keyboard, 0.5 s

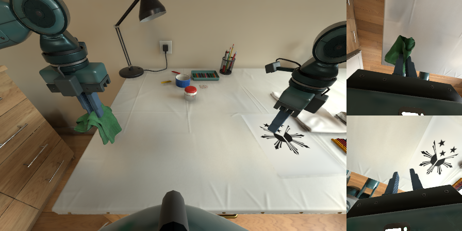R 290 271 270, -2 100 1, 77 0 64, 30. L -202 227 271, 1 100 0, 100 -1 0, 8. Base. Head 0 41. Camera 1155, 0 66 75, 100 0 0

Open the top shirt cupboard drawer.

L> x4 B -23 18 3.2
